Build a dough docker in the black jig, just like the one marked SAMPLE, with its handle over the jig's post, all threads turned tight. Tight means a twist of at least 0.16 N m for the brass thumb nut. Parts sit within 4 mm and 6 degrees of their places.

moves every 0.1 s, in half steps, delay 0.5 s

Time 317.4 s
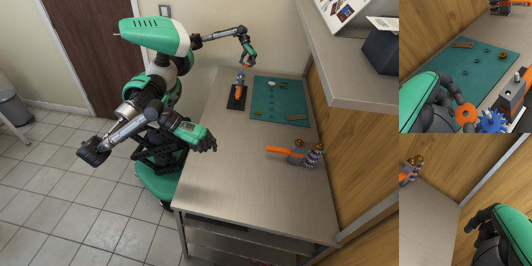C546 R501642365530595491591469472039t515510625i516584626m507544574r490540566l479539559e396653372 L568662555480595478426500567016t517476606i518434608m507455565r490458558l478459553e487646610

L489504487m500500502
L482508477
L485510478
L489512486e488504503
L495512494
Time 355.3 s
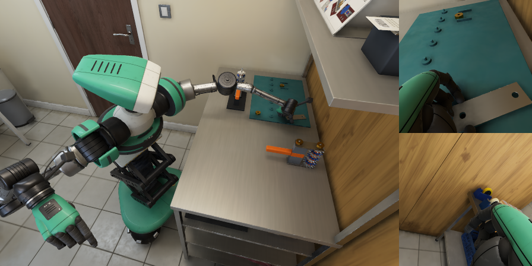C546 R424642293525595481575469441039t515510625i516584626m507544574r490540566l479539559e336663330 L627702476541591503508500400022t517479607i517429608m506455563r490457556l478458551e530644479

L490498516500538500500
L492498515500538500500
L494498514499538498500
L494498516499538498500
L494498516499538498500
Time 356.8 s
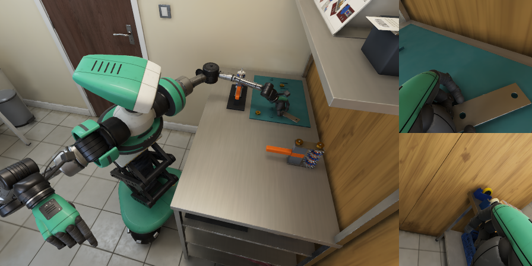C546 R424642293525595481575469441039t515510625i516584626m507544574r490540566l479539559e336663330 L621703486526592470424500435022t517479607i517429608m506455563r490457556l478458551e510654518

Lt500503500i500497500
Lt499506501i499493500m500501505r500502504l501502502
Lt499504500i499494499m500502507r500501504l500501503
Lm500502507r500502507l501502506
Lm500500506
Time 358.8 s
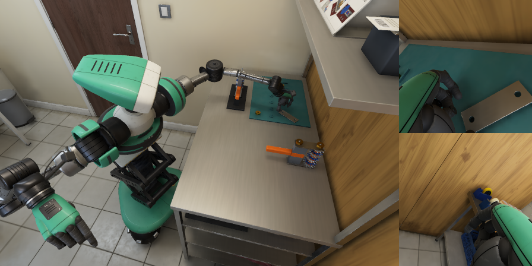C546 R424642293525595481575469441039t515510625i516584626m507544574r490540566l479539559e336663330 L620695488504600494419500442031t515485607i516421607m506457574r490460566l479461559e518644507

L509510487
L520520473
L528528462
L530532461500498500500
L522532472
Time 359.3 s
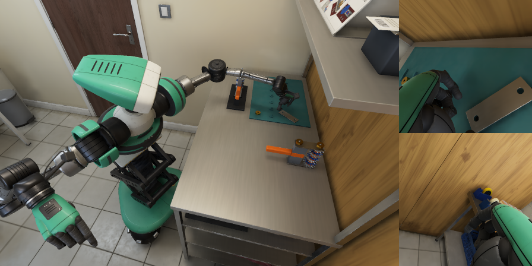C546 R424642293525595481575469441039t515510625i516584626m507544574r490540566l479539559e336663330 L620694488500600500419500442031t515485607i516421607m506457574r490460566l479461559e519642505

L512528488
L504516498
hold
hold
Lt501497499i500503500
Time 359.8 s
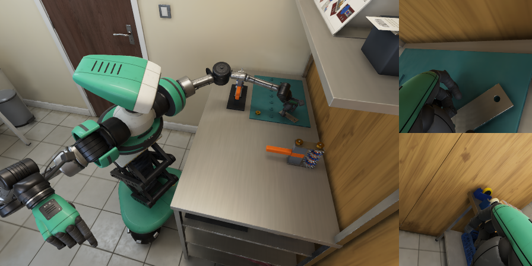C546 R424642293525595481575469441039t515510625i516584626m507544574r490540566l479539559e336663330 L627701480500600500419500441031t515485607i516421607m506457574r490460566l479461559e525642494

Lt501495499i500505500
hold
Lt501495500i501505501
Lt500501500i501505500
Li501505500
Lt500499499i500502499
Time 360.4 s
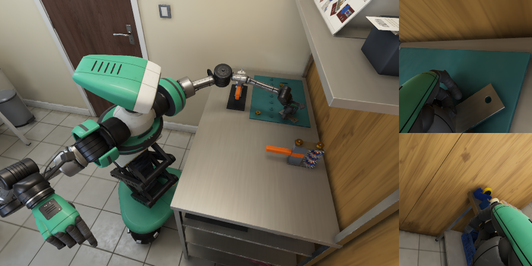C546 R424642293525595481575469441039t515510625i516584626m507544574r490540566l479539559e336663330 L627703479500600500419500441028t516483607i516423607m506457574r490460566l479461559e526643493

Lt500491498i500506497m500500498r500500498l500500498
Lt501484496i502511495m500500497r500500497
Lt501484496i502513495m500500497l501500497
Lt502484495i503515494m500500497r500500497
L500500500t502483495i503516494m500500497r500500497l501499498
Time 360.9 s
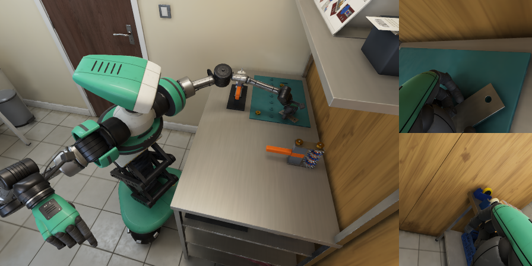C546 R424642293525595481575469441039t515510625i516584626m507544574r490540566l479539559e336663330 L627703479500600500419500441023t516482606i517430608m506457574r490460566l479461559e526643493

Lm500500497l500500498
Lm500500497r500500497l500500498
hold
L500498500m500500497r500499497l500499498
R504498505500496500500 L500482500
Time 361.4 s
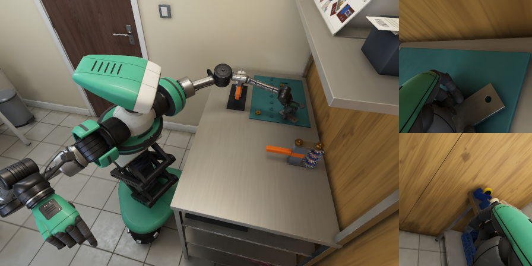C546 R424642293525595481575469441039t515510625i516584626m507544574r490540566l479539559e336663330 L627703479500600500419500441021t517479607i518429608m507457569r490460562l479460556e526643493

R507498510500490500500 L500462500
R512498516500482500500 L500430500m500499498r500499498l500499498
R514498520500478500500 L497404499
R518496523500476500500 L494388496500504500500
R518496523500476500500 L486384494501506502500m500499499r500499499
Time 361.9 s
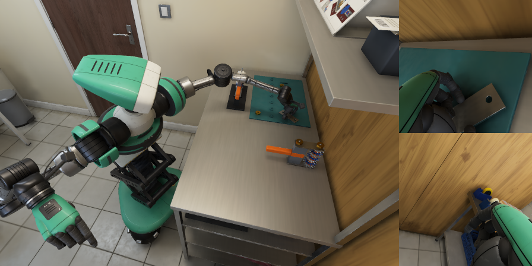C546 R425642293525595482575469442039t515510625i516584626m507544574r490540566l479539559e336663330 L627702479500600500419500441021t517479607i518429608m507457565r490459558l478460553e526642493

R513498518500480500500 L471388490500512500500
R509498514500486500500 L455394486500518500500
L439406485500524500500
L433418481500528500500
R500500500 L440440482500524500500
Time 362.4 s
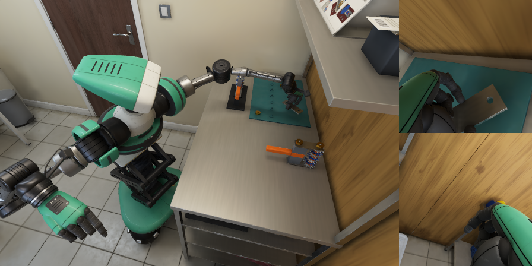C546 R429641298528595486585469457039t515510625i516584626m507544574r490540566l479539559e337662329 L626679479500600500418500442022t517479607i518429608m507455563r490458556l478459551e524635493

L455458486500518500500
L477480493501510502500e494512514
L492492497
hold
hold
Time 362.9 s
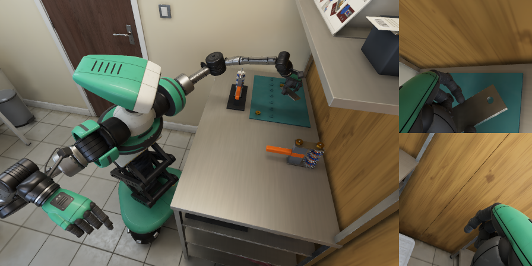C546 R430641300528595488587469462039t515510625i516584626m507544574r490540566l479539559e338662329 L612656475501600500409501459022t517479607i518430608m507455562r490457556l478459551e516631505

hold
hold
R498500501
hold
R498500501
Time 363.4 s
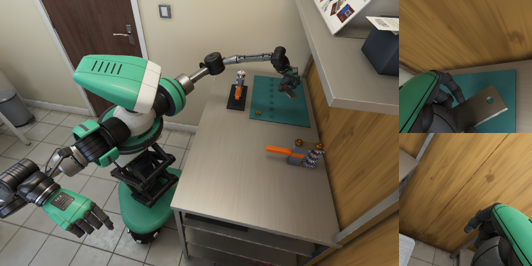C546 R430641300528595488587469462039t515510625i516584626m507544574r490540566l479539559e338662329 L609654474500600500407500463022t517479607i518430608m507455562r490457556l478459551e516633507

R498500501
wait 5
R500500500e497498504 Le497492504
Re494496505
Re491490509 Le495486504
L498504501
Re491488509 Le494480505
hold
Re488484512 Le495480504
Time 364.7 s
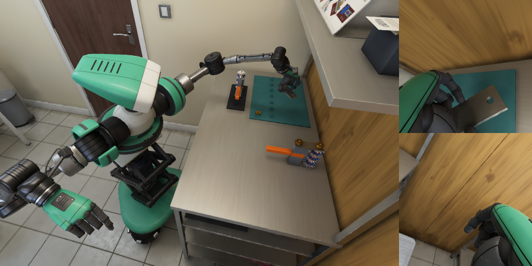C546 R430640300529595488587469462039t515510625i516584626m507544574r490540566l479539559e337661329 L609653473500600500407500463022t517479608i518430608m507455562r490457556l478459551e515632507

Re488486512 Le495484504
Re486482513 Le494478505
Re490488511 Le496482502
Re490486511 Le496480502
hold
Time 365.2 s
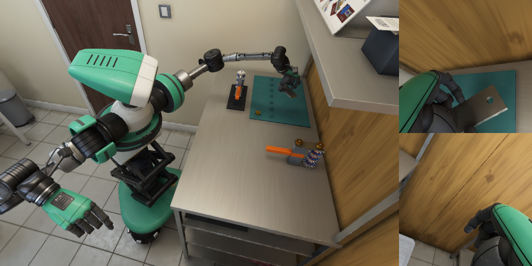C546 R430641300528595488587469462039t515510625i516584626m507544574r490540566l479539559e335659331 L609654474499600500407500463022t517479608i518430608m507455562r490457556l478459551e515628508

Re493488508 Le496482502
Re498498505 Le496482502
Re504506500 Le496480502
Re513520496 Lt502483493i501515493e498486501
Re520526490
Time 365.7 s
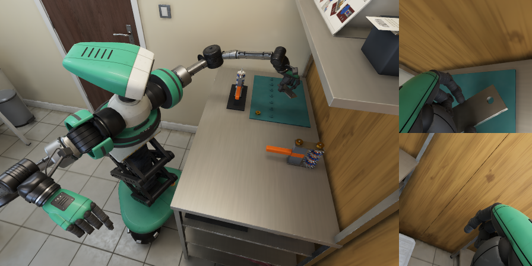C546 R430641300528595488587469462039t515510625i516584626m507544574r490540566l479539559e332655334 L609654474500600500407500463022t517479608i518430608m507455562r490457556l478459551e514623508

R500496500e522524491 Le498488501
L498498501
hold
R498500501
hold
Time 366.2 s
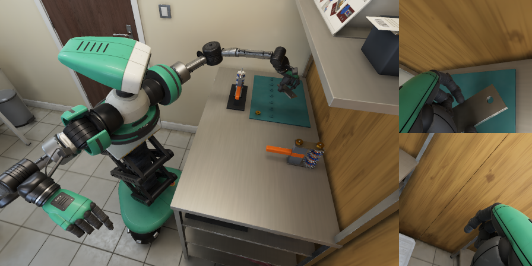C546 R430641300528595488587469462039t515510625i516584626m507544574r490540566l479539559e334657334 L609653474500600500407500464022t518479607i517430608m507455562r490457556l478459551e513619509

R500498500
hold
hold
B499502501
B498508503
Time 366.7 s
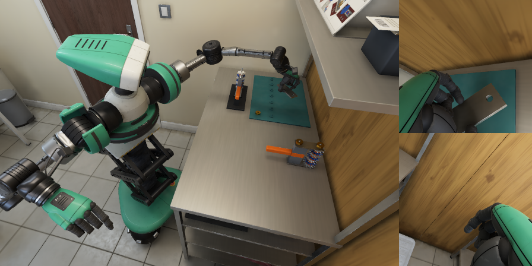C546 R430641300528595488587469462039t515510625i516584626m507544574r490540566l479539559e336659333 L609654474500600500407500464022t519479607i517430608m507455562r490457556l478459551e513619509

B495517506
B493526509
B490534513
B488541516
Lt499483493 B487546517
B486549518
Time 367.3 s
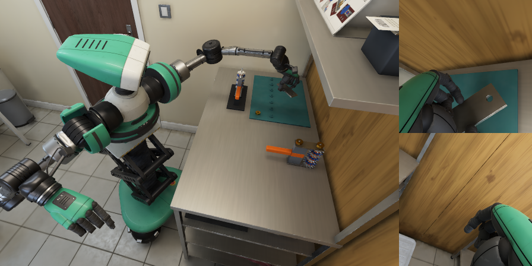C546 R432642303528595489588469463039t515510625i516584626m507544574r490540566l479539559e338659336 L609653477500600501407500463022t519479607i517430608m507455562r490457556l478459551e513618513

B485551519
B485551520
B485550519
B486548518
B487543516
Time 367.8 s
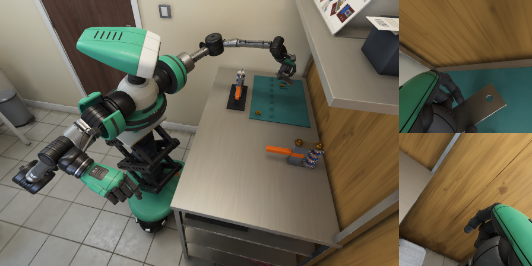C546 R448641326529595490590469468039t515510625i516584626m507544574r490540566l479539559e352659353 L615653510500600500409500458022t518479607i517429608m507455562r490457556l478459551e517619540

B490537514
B492530511
B494522508
B496512505
hold
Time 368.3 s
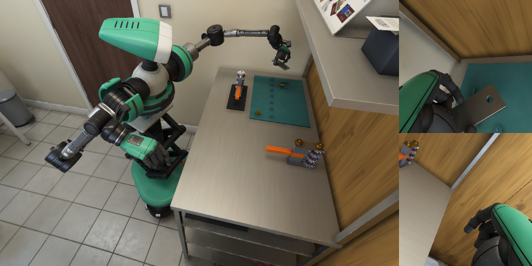C546 R465641355529595492592469474039t515510625i516584626m507544574r490540566l479539559e367659374 L619654550500600500412500452022t518479607i517429608m507455562r490457556l478459551e519619572

hold
hold
hold
hold
hold
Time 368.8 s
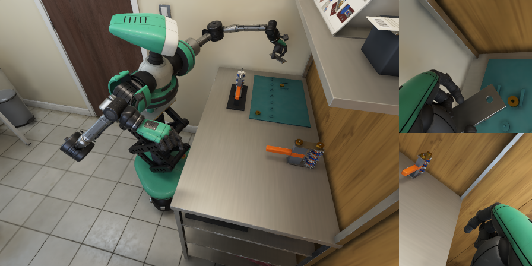C546 R471641366530595492592469476039t515510625i516584626m507544574r490540566l479539559e373659383 L620654565500600500414500449022t518479607i517429608m507455562r490457556l478459551e520619584

hold
hold
hold
L500498500
L498498501
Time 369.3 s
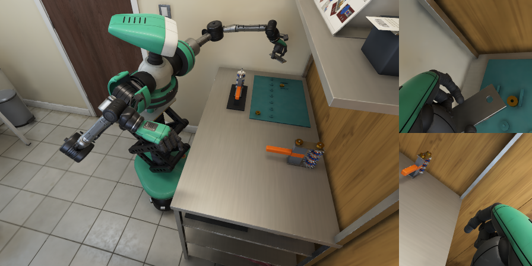C546 R471641365530595493592469476039t515510625i516584626m507544574r490540566l479539559e373659383 L620654565500600500414500449022t518479607i517429608m507455562r490457556l478459551e520619584

L486498494500506500500
L471500485500512500500
L449502478500520500500
L430504470499528498500
L417506462499534498500
L414508460500536500500t499483493
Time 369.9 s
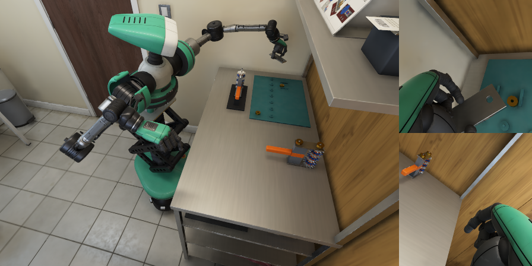C546 R471641365530595493592469476039t515510625i516584626m507544574r490540566l479539559e373659383 L620654564500600500414500450022t518479607i517429608m507455562r490457556l478459551e519619585

L411508459500538500500
L411508459500538500500
L411508459501538502500
L411508459501538502500
L414508460499536503500
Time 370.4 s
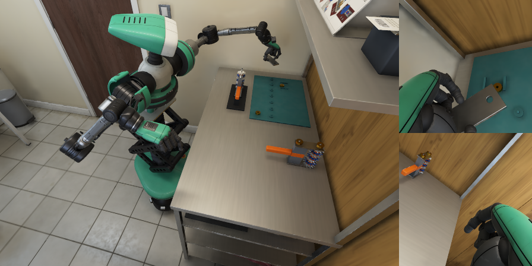C546 R471641365530595493592469476039t515510625i516584626m507544574r490540566l479539559e373659383 L604655557501600500404501471022t518479607i517429608m507455562r490457556l478459551e510633596

L417508462498534501500e470548506
L432506471500530500500
L449506478501522502500
L472502487499512503500
hold
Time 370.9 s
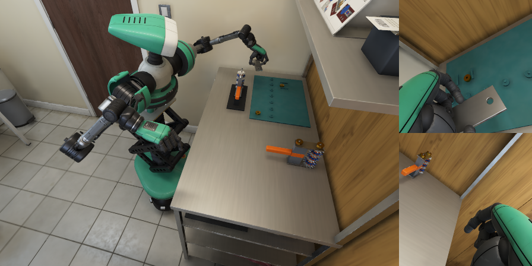C546 R471641365530595493592469476039t515510625i516584626m507544574r490540566l479539559e373659383 L581658545501600501400501504022t516479607i517429608m507455562r490457556l478459551e501651600

hold
hold
L490500503495502503500
L480502505487502504500
L473504509481504507500
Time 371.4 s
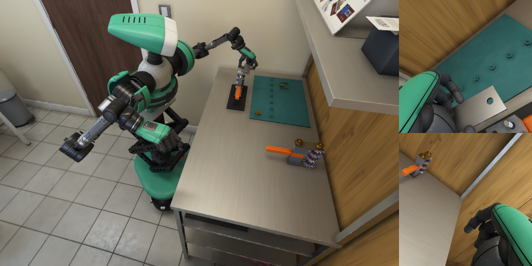C546 R471641365530595493592469476039t515510625i516584626m507544574r490540566l479539559e373659383 L568660539500600500403500523022t516479607i517429608m507455562r490457556l478459551e497657600

L471504509481504507500
L479510508487502506500
L488514503493500503500
L496510500
hold
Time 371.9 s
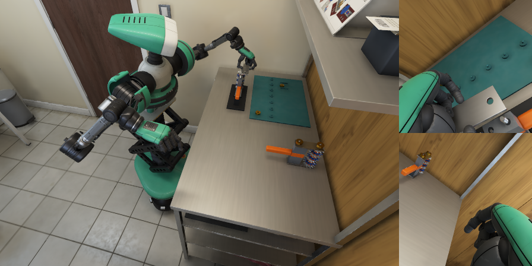C546 R471641365530595493592469476039t515510625i516584626m507544574r490540566l479539559e373659383 L566660539498600494403500524022t516479607i517429608m507455562r490457556l478459551e494662600

hold
L501504502
L501508502
L500510500
L499508498
